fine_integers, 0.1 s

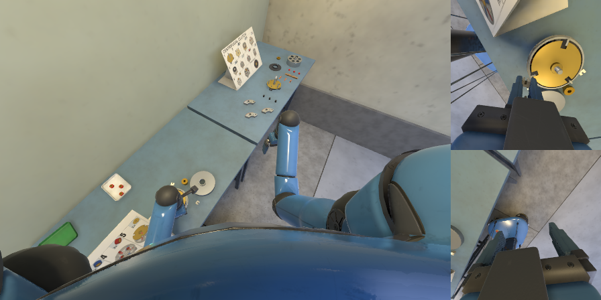R 474 -324 179, 0 0 -100, 0 -100 0, 94. L 277 158 107, 0 1 -100, 96 28 1, 17. Base. Camera 96 -12 895, 50 -8 -86, -17 -99 0
47406,-32391,17934,31408,0,41,9400,27656,15838,10677,-18808,-25141,-152,1689,0,0,0

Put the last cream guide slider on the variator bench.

47472,-32362,17912,31407,0,41,9400,26553,13157,6563,-18813,-25184,6,789,-4,12,-4
